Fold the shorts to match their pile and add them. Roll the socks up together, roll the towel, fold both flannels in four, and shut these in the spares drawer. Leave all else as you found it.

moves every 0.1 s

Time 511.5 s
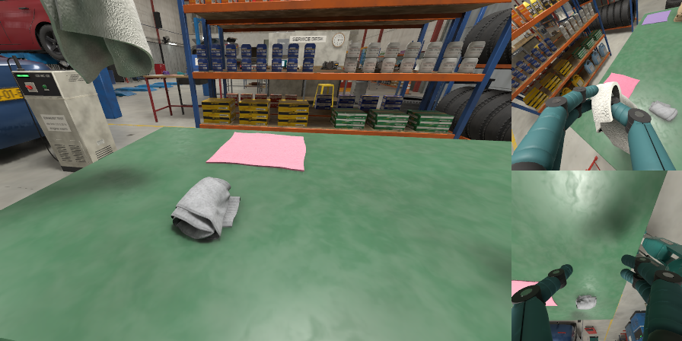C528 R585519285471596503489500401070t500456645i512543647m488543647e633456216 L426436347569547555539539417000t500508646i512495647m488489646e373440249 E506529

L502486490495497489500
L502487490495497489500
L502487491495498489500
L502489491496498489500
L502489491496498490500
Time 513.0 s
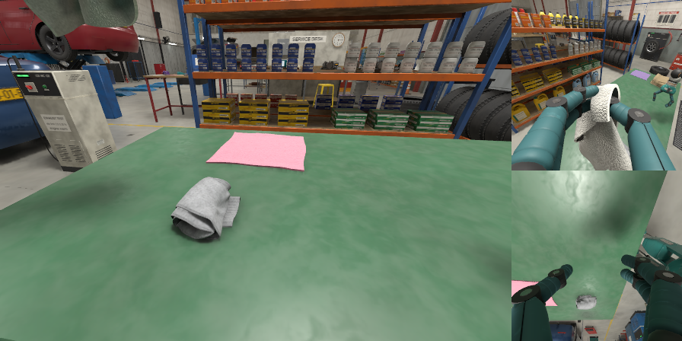C528 R585519285471596503489500401070t500456645i512543647m488543647e633456216 L429421335580525555557500418000t500507646i512495647m488490646e367441238 E506529

E504496
E524476
E554446
E583417
E596405
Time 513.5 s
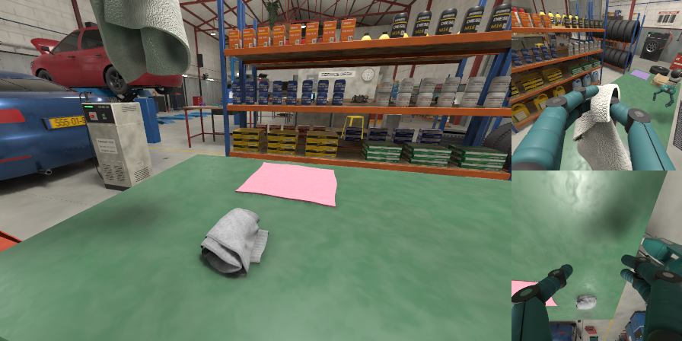C518 R595524268472596509471500404070t500456645i512543647m488543647e630461191 L451427346589525539540500408000t500507646i512495647m488490646e373446262 E517518

E586414
E557443
hold
hold
hold
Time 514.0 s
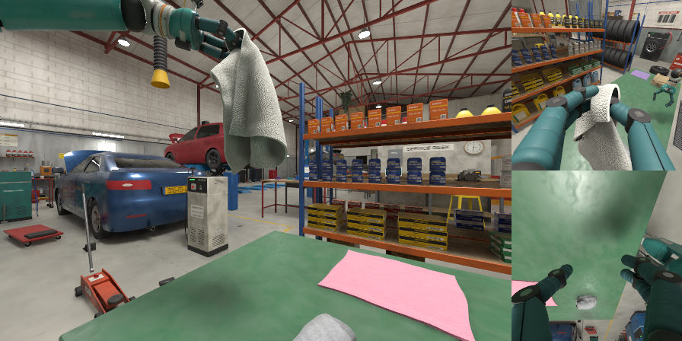C500 R604532238476596517444500417070t500456645i512543647m488543647e614470155 L491435357596525510511500401000t500507646i512495647m488490646e391454300 E534500

hold
hold
hold
hold
hold
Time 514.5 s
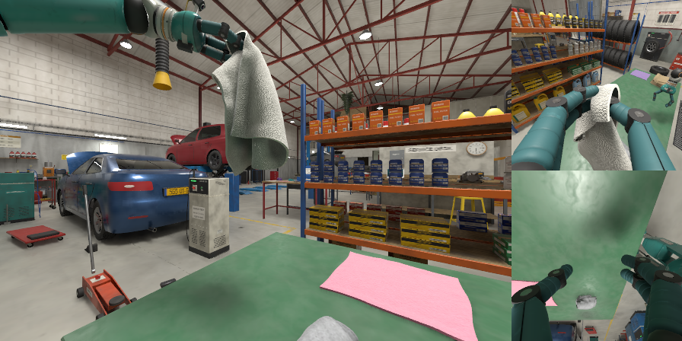C500 R604532238476596517443500418070t500456645i512543647m488543647e614470154 L491435357596525510510500401000t500507646i512495647m488490646e391454301 E534500

hold
hold
hold
hold
hold
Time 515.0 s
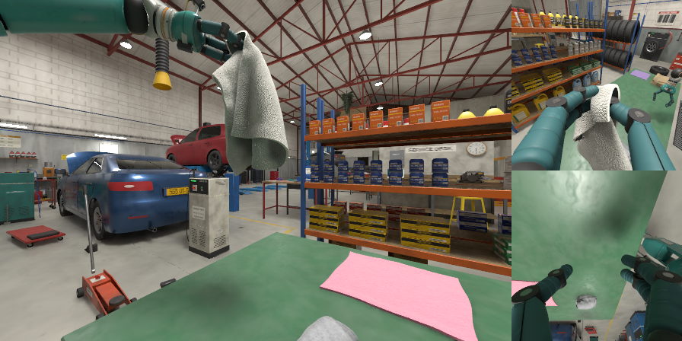C500 R604532238476596517443500418070t500456645i512543647m488543647e614470154 L491435357596525510510500401000t500507646i512495647m488490646e391454301 E534500

hold
hold
hold
B500498500
B500493500
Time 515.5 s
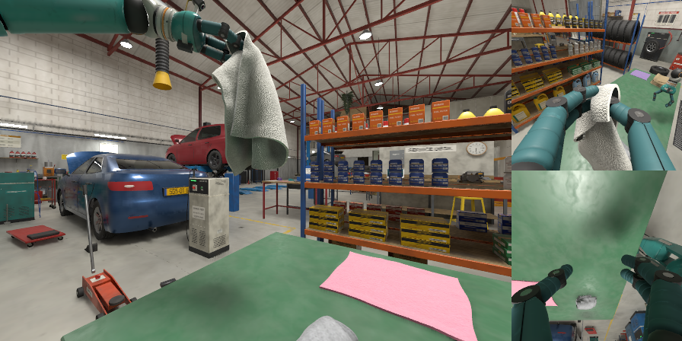C500 R604532238476596517443500418070t500456645i512543647m488543647e614470154 L491435357596524510510500401000t500507646i512495647m488490646e391454301 E534500

L501500499 B500489500
B500485500
B500480501
B501477501
B501474501
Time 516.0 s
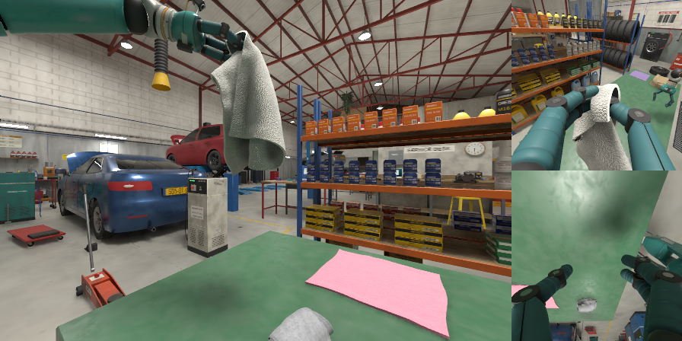C500 R604532238476596517443500418070t500456645i512543647m488543647e613470155 L491435357596524510510500401000t500507646i512495647m488490646e390455301 E534500

B501471500
B500468500
B500466501
B501465501
B501464501
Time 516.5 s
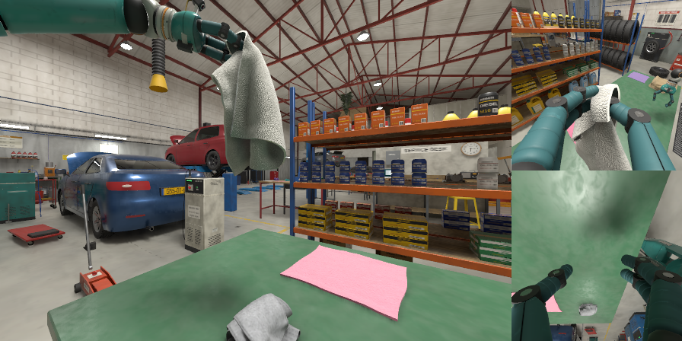C500 R604532238476596517443500418070t500456645i512543647m488543647e613470156 L491435357596524510510500401000t500507646i512495647m488490646e389455302 E534500

B501463501
B501463501
B501464500
B500464500
B500465501
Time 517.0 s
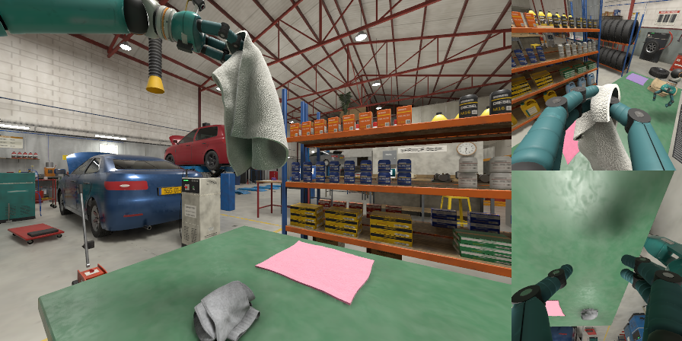C500 R604532238476596517443500418070t500456645i512543647m488543647e613470155 L491435357596525510510500401000t500507646i512495647m488490646e389454302 E534500

B501467501
B501470501
B501472500
B500475500
B500479500
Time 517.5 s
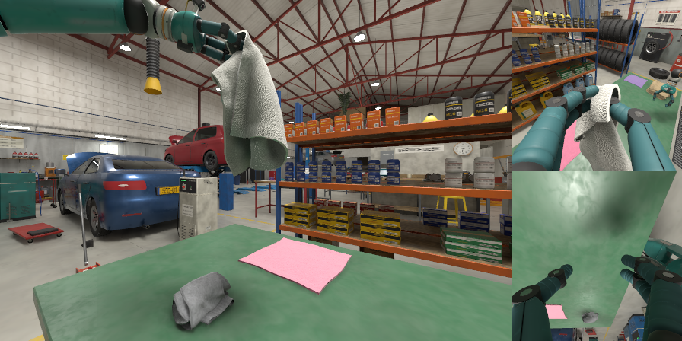C500 R604532238476596517443500418070t500456645i512543647m488543647e613470155 L491435357596525510510500401000t500507646i512495647m488490646e390455301 E534500

B500483501
B500486501
B500490500
B501495500
hold
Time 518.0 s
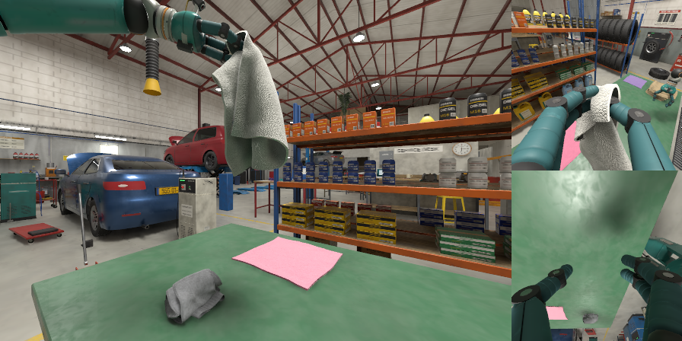C500 R604532238476596517443500418070t500456645i512543647m488543647e614470155 L491435357596525510511500401000t500507646i512495647m488490646e390455301 E534500

hold
hold
hold
hold
hold
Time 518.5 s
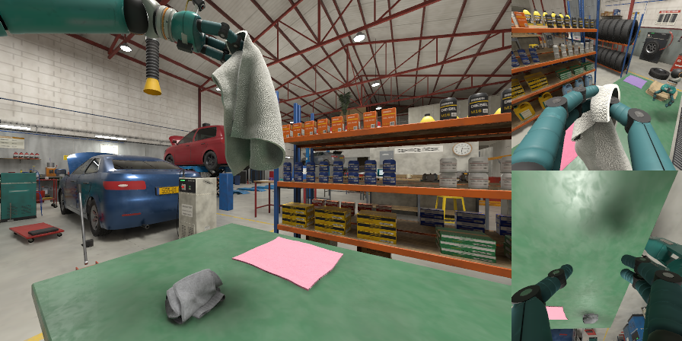C500 R604532238476596517443500418070t500456645i512543647m488543647e614470155 L491435357596525510510500401000t500507646i512495647m488490646e391455301 E534500

hold
hold
hold
hold
hold
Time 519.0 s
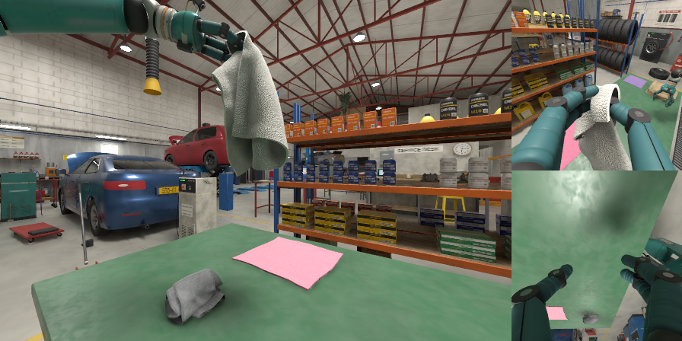C500 R604532238476596517443500418070t500456645i512543647m488543647e614470155 L491435357596525510510500401000t500507646i512495647m488490646e391455301 E534500

hold
hold
hold
hold
hold
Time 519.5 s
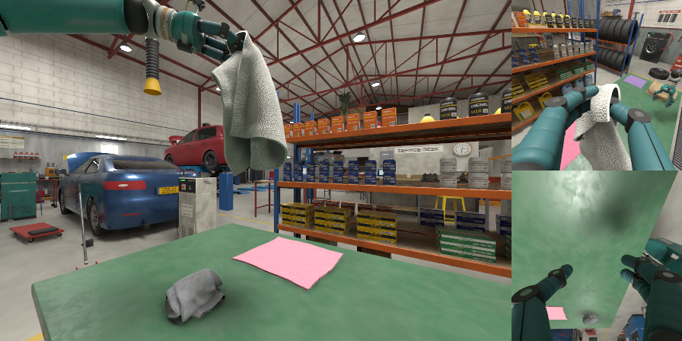C500 R604532238476596517443500418070t500456645i512543647m488543647e614470154 L491435357596525510510500401000t500507646i512495647m488490646e391454301 E534500

hold
hold
hold
hold
hold
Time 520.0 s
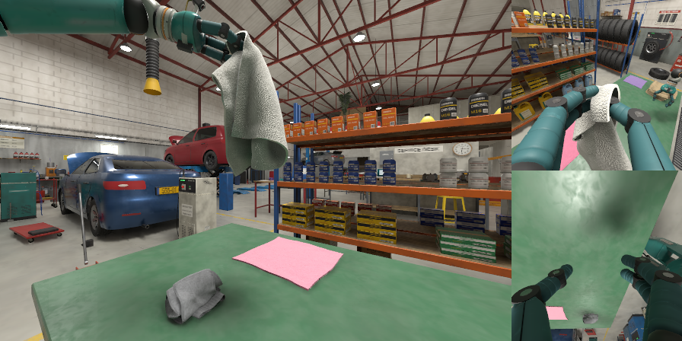C500 R604532238476596517443500418070t500456645i512543647m488543647e614470154 L491435357596525510510500401000t500507646i512495647m488490646e391454301 E534500

hold
hold
hold
hold
hold
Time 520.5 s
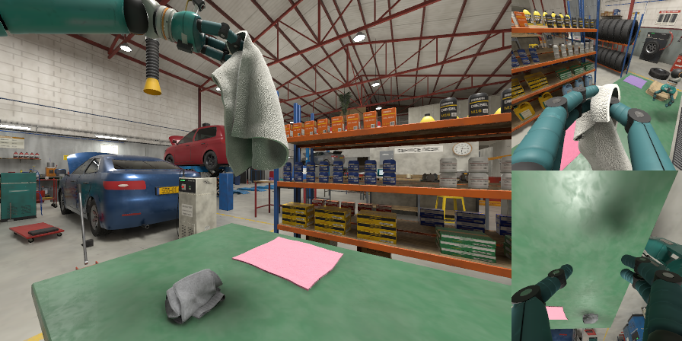C500 R604532238476596517443500418070t500456645i512543647m488543647e614470154 L491435357596525510510500401000t500507646i512495647m488490646e391454301 E534500

hold
hold
hold
hold
hold
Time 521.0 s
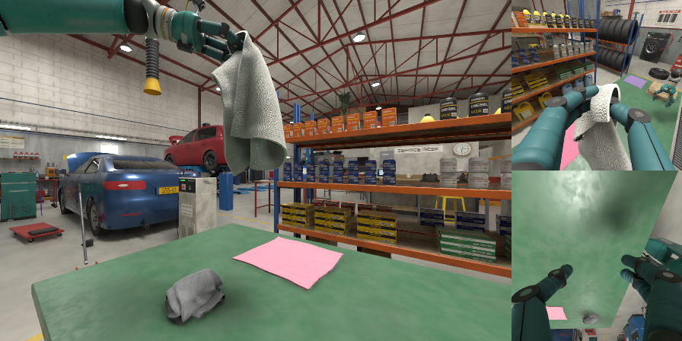C500 R604532238476596517443500418070t500456645i512543647m488543647e614470154 L491435357596525510510500401000t500507646i512495647m488490646e391454301 E534500

hold
hold
hold
hold
hold
